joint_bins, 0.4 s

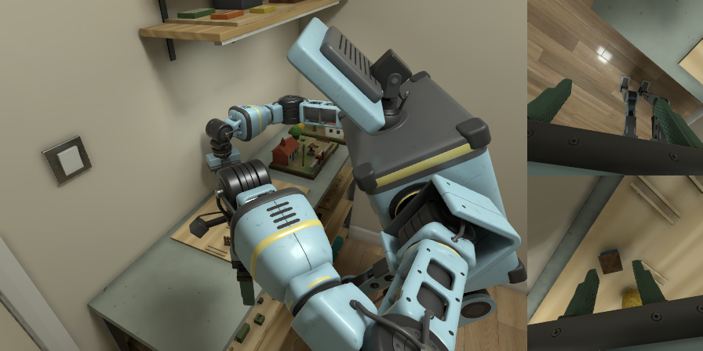R joints 111 38 -82 85 -96 93 -71, 580 -232 78, -1 -1 -100, -88 -47 1, 45. L joints 145 64 -94 120 110 -101 58, 408 302 244, -1 0 -100, 0 -100 0, 110. Torso joints 379. Base. Camera 330 702 741, 10 -82 -56, -100 -9 -4

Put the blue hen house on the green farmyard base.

124 124 126 122 125 124 125 105 128 128 128 128 128 128 128 255 128 128 128 128
